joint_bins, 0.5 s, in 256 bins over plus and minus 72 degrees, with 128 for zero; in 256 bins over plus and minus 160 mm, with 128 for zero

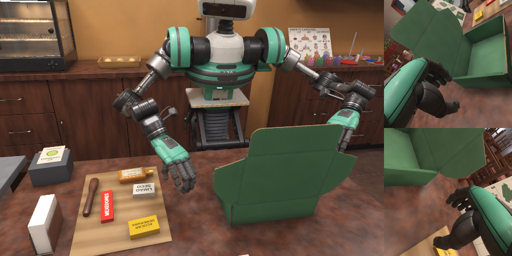R joints 33 44 -14 97 64 -71 -29, 565 -271 882, 12 -1 -99, 73 68 8, 73, tips 15 3 124, 21 91 125, 4 91 125, -13 91 121, -27 90 109. L joints 40 57 -27 102 90 -59 -38, 540 215 929, 20 -17 -97, -50 83 -25, 42, tips 15 -18 125, 21 -75 125, 4 -75 125, -13 -75 122, -28 -78 109. Torso joints 239. Base. Camera 1144 -342 1331, -88 17 -44, 18 98 2

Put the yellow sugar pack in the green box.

137 122 127 100 103 134 162 197 128 128 128 128 128 128 128 128 128 128 128 128 128 129 127 119 140 135 136 126 136 150 112 128 128 128 128 128 128 128 128 128 128 128 128 128 128 128 128 128 128 128
